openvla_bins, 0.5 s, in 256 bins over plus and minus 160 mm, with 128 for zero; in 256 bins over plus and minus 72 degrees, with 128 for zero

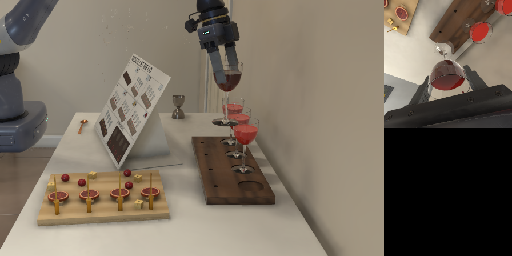R 86 -124 1096, 25 96 15, 49 -26 83, 68. Base. Camera 1348, 3 -95 -31

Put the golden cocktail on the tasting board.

169 198 145 128 137 131 127 128 128 128
